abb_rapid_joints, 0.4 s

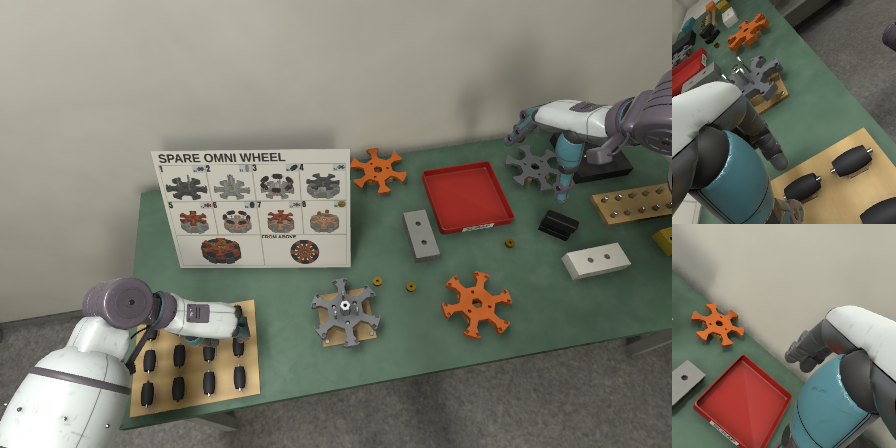R joints 104 62 -38 115 -112 98 -140, 704 -342 1104, 0 0 -100, 100 0 0, 119, tips 21 -14 152, 30 130 154, 6 130 155. L joints 108 62 -75 95 117 -79 -73, 693 304 852, 1 0 -100, 19 98 0, 20, tips 21 -30 153, 23 -86 155, 9 -55 93. Torso joints 326. Base. Camera 397 148 1687, 48 -16 -86, -36 -93 -3
T_ROB_R: MoveAbsJ [104.1,61.6,-38.4,115.0,-112.2,98.1,-139.7], vmax, fine, tool0;
T_ROB_R: g_MoveTo 119.0;
T_ROB_R: Set_thumb [21.4,-13.7,151.9];
T_ROB_R: Set_index [29.9,129.6,153.6];
T_ROB_R: Set_middle [5.7,130.3,154.5];
T_ROB_L: MoveAbsJ [107.9,61.6,-74.9,94.6,117.3,-78.7,-72.5], vmax, fine, tool0;
T_ROB_L: g_MoveTo 19.7;
T_ROB_L: Set_thumb [20.8,-30.3,152.7];
T_ROB_L: Set_index [22.7,-86.1,154.7];
T_ROB_L: Set_middle [8.7,-54.6,93.1];
Set_torso [325.7];
Set_base [0.0,0.0,0.0];

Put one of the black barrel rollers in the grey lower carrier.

T_ROB_R: MoveAbsJ [104.1,61.6,-38.4,115.1,-112.2,98.1,-139.7], vmax, fine, tool0;
T_ROB_L: MoveAbsJ [105.4,60.4,-76.0,93.8,116.5,-76.1,-74.7], vmax, fine, tool0;
T_ROB_L: g_MoveTo 13.3;
T_ROB_L: Set_thumb [20.8,-34.2,152.7];
T_ROB_L: Set_index [22.6,-81.1,154.7];
T_ROB_L: Set_middle [8.6,-54.3,92.8];
